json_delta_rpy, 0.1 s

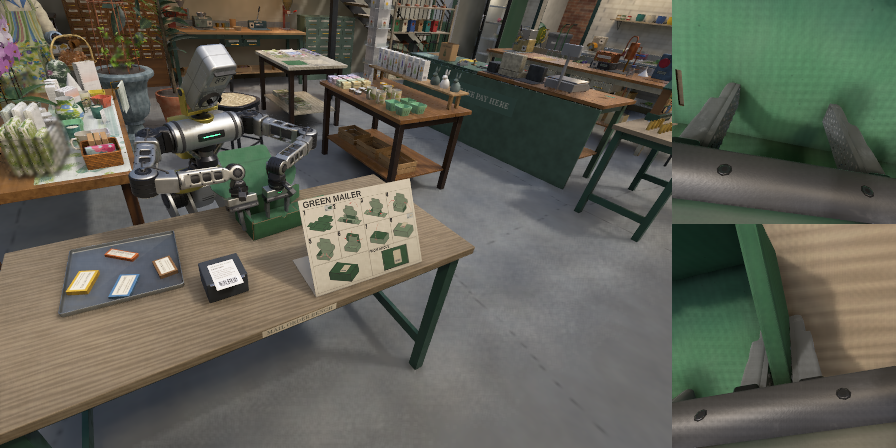R 464 -83 24, 34 -6 -94, -16 -99 0, 12. L 439 77 15, -4 1 -100, -15 -99 0, 75. Base. Camera 1441 -653 806, -56 61 -56, 70 71 7

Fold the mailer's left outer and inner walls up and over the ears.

{"right": {"grip": 0.09}}
